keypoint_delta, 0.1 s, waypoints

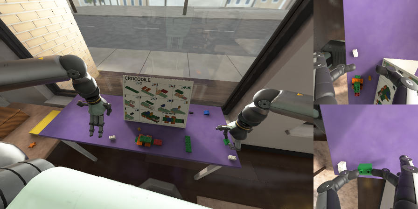R 394 569 245, 0 100 -8, 4 8 100, 25, tips 0 -23 129, 23 85 142, 0 20 130, -23 85 142. L -278 478 330, -1 100 0, 15 0 99, 43, tips 0 31 129, 23 -100 132, 0 -30 131, -23 -99 132. Base. Camera 610, 0 73 68, 100 0 0

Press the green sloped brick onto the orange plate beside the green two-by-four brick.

R500501500501502514499499486t500506498i500497501m500494498r500494503 L500500500501500504500500495t500500500i500496497m500500500r500496496 B500500500
